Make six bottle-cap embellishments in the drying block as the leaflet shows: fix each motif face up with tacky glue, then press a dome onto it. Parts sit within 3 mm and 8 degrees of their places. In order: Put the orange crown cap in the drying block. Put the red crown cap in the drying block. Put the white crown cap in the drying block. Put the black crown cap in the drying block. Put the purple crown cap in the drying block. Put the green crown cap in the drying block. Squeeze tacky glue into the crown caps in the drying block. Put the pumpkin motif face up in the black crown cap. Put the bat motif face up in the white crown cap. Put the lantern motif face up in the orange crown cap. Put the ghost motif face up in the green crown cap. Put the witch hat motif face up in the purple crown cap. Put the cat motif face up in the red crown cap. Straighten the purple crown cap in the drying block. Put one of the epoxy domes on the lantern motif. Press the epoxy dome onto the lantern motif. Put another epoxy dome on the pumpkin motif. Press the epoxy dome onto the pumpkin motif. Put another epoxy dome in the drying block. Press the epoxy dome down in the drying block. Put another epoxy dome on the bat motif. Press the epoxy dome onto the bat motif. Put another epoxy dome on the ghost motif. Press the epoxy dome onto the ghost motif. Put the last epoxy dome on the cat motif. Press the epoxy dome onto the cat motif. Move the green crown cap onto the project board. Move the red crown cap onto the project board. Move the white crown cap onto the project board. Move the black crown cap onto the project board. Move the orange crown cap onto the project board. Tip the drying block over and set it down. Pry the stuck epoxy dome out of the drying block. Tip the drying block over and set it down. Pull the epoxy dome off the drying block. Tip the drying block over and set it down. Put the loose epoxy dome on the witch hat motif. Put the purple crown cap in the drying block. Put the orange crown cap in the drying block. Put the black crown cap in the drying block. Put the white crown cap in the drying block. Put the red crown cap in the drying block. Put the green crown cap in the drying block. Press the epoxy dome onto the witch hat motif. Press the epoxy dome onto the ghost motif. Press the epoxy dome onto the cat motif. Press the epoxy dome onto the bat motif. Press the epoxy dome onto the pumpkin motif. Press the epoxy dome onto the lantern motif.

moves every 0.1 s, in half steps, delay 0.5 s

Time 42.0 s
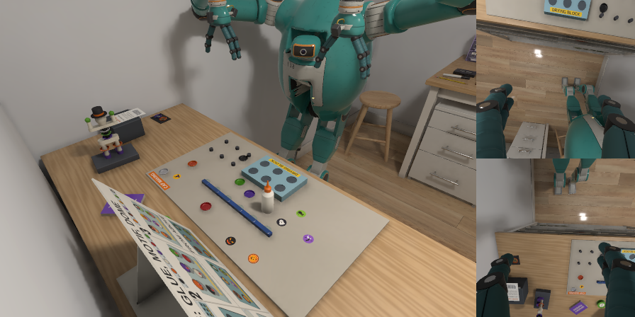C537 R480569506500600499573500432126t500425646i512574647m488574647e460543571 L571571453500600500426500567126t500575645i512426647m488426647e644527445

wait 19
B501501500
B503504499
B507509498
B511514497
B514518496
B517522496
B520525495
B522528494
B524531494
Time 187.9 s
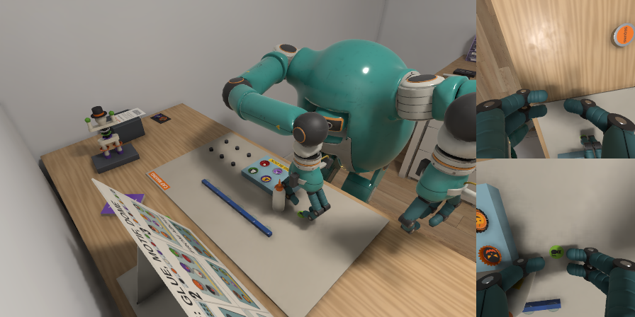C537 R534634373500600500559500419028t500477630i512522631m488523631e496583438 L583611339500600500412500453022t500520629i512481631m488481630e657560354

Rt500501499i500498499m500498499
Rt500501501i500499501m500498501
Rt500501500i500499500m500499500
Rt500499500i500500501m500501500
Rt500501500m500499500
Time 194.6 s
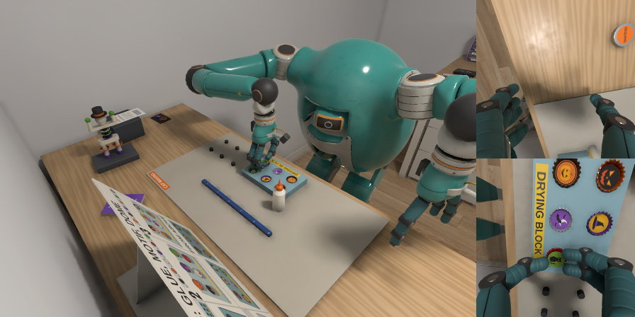C537 R513633422500600500436500423017t500482630i512516630m488517630e463584477 L583611339500600500412500453124t500570647i512429648m488429648e657559354

Rt500498500i500502500m500502500 L430520519500494500500t500490500i500511500m500511500
L402526526500490500500t500493499i500510499m500510499e411506458
R499498499t500498500i500502500 L386530531500488500500t500494499i500510499m500510499e390500460
R499494499 L381530534500488500500t500495500i500511500m500511500e381504466
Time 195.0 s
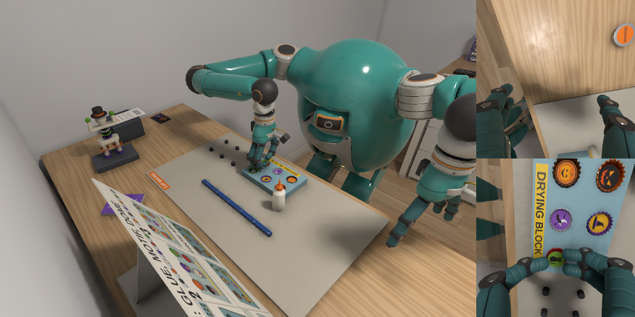C537 R513633422500600500436500423017t500482630i512516630m488517630e463584477 L583611339500600500412500453126t500572646i512429647m488429647e656559353

R500488500 L381532534500488500500t500494500i500512500m500512500
R501482501 L381534534500488500500t500493500i500513500m500513500
R500470500 L381532534499488501500t500492500i500512500m500512500
R496456502 L381532534499488501500t500491500i500512500m500512500
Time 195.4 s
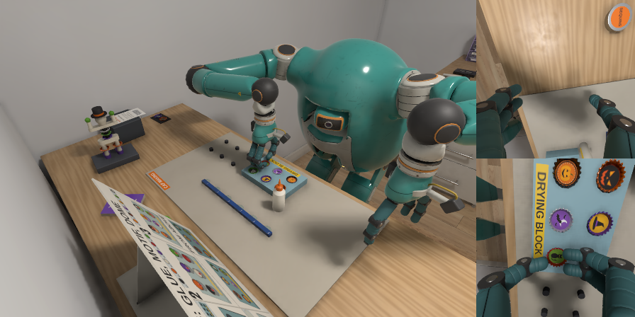C537 R513633422500600500436500423020t500481630i512518630m488518630e463584476 L565616344500600500414500448099t500559646i512444647m488444647e637560345

R485438510500498500500 L384530531499488501500t500491500i500512500m500512500e384516515
R471426522500494500500e491436536 L393528529499490501500t500491500i500512500m500512500e396512526
R449432543500492500500e484434570 L419520522499494501500t500491500i500505500m500505500
R427450560500490500500e480462594 L451512514499496501500t500489500i500505500m500505500
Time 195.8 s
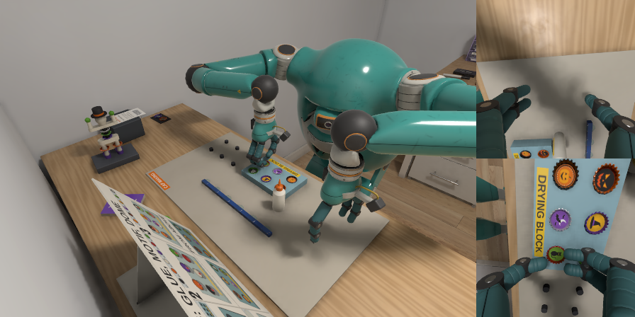C537 R514629422500600500436500423021t500480630i512519630m488518630e463582476 L539623351501600501420501441077t500552646i512458646m488458647e610564341

R416472569501486499500e481486608 L478506506t500488500i500503500m500503500
R413492572503486500500 L493502502t500495500i500501500m500501500
R412500574501486501500 Lt500498499i500504499m500504499
R410500572500486500500 Lt500496500i500501500m500501500
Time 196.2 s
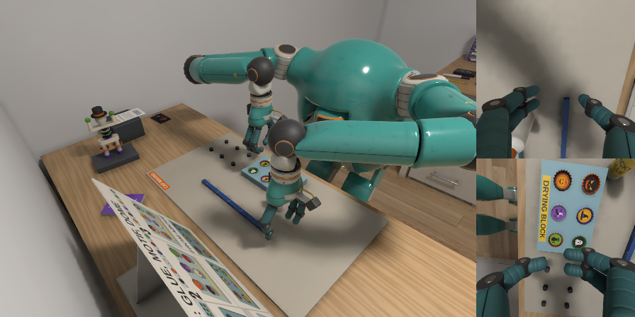C537 R509615426500600499438500421022t500480630i512519630m488518630e461570485 L515629358501600500425501434054t500542646i512471647m488471647e586567346

R409502574500486500500 Lt500497500i500501500m500501500
R410502572501486501500 Lt500497500i500501500m500501500
R413500569501486501500e527482588 Lt500497500i500500501m500499500
R421500563501486501500e528480573 Li500502500m500502500
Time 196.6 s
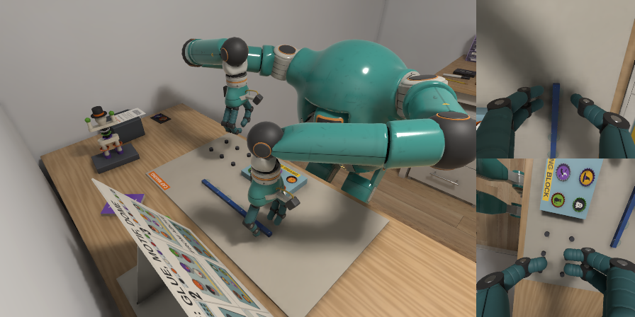C537 R490610441500600500446500416022t500480630i512519630m488518630e458569510 L510631359500600500426500433040t500531646i512474647m488474647e584568347

R439500550501490501500e521488550 Li500499500m500499500
R463500531500494500500e514494529
R482500513e506500514 Li500499500
hold
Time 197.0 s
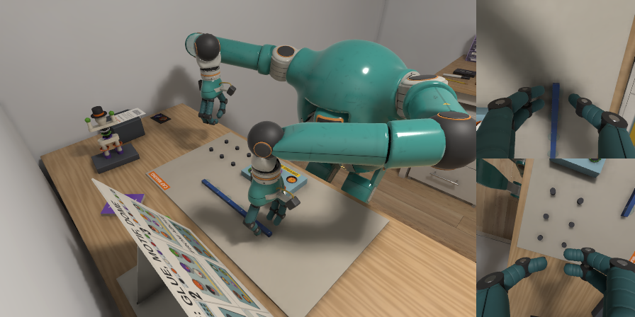C537 R470610457500600500455500410022t500480630i512519630m488518630e462568532 L510630359500600500425500433036t500528645i512475646m488476646e584568347

R500500500
hold
R503500497t500496500i500504500m500504500 L503496500
R512504487500498500500t500490500i500510500m500510500 L515482495500504500500
